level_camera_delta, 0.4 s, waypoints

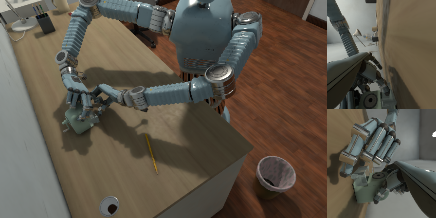R -377 658 541, -35 65 -68, 75 -24 -62, 64, tips 15 44 128, 26 124 128, 6 124 128, -10 64 57, -22 62 51. L -332 705 626, -71 58 -39, 53 8 -85, 46, tips 16 -41 127, 16 -138 127, 7 -69 82, -9 -63 72, -21 -61 64. Camera 1487, -5 77 64, 100 6 0

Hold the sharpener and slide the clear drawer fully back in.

R501501500500500500485t502517500i499485498m501485497r500500500l501500500 L474500490499499501501t500501500i500500500m500500500r500500500l501500498
